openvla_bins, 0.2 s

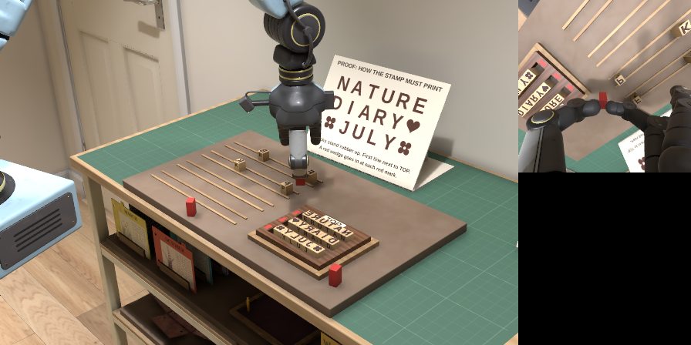R 76 -8 1328, 6 87 49, 6 -49 87, 7, tips 0 -19 158, 30 113 166, 0 11 160, -30 113 166. Camera 695, -5 -89 -46

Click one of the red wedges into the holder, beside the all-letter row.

126 138 108 126 85 107 5 128 128 128 128 128 128 128 128 128 128 128 128
